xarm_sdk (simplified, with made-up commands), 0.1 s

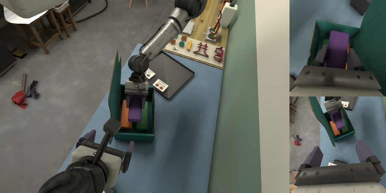R 251 -175 317, -26 67 -70, 93 36 0, 94. L 174 36 136, 40 -58 -70, -82 -57 0, 54. Base. Camera 358 -226 723, -26 46 -85, 80 59 8
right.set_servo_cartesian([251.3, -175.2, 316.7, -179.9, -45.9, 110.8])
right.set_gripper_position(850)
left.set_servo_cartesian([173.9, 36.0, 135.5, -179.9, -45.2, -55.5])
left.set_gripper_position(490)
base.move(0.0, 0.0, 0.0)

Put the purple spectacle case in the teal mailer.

right.set_servo_cartesian([251.8, -175.3, 317.0, -179.9, -45.9, 110.8])
left.set_servo_cartesian([174.1, 36.3, 132.2, -179.9, -45.3, -55.6])
left.set_gripper_position(440)
